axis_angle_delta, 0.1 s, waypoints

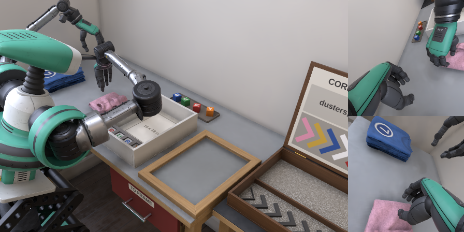R 472 135 83, -4 -9 -99, 41 91 -10, 28, tips 15 25 125, 21 68 126, 4 68 125, -12 69 122, -28 71 109. L 539 288 187, 0 0 -100, -72 69 0, 31, tips 15 -24 124, 21 -70 125, 4 -70 126, -12 -70 121, -28 -72 109. Base. Camera -276 -1080 873, 58 59 -56, 72 -69 2

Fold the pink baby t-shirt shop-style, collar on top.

right position: 0.1 0.4 -2.8; rotation: -0.10 0.07 0.99 6.1; thumb: 0.0 0.0 0.0; index: 0.0 0.0 0.0; middle: 0.0 0.0 0.0; ring: 0.0 0.1 0.0; little: 0.0 0.0 0.0
left position: -0.1 -0.1 0.0; gripper: 3.1; thumb: 0.0 0.0 0.0; index: 0.0 -0.1 0.0; middle: 0.0 -0.1 0.0; little: 0.0 0.0 0.0
base: 0.0 0.0 0.1
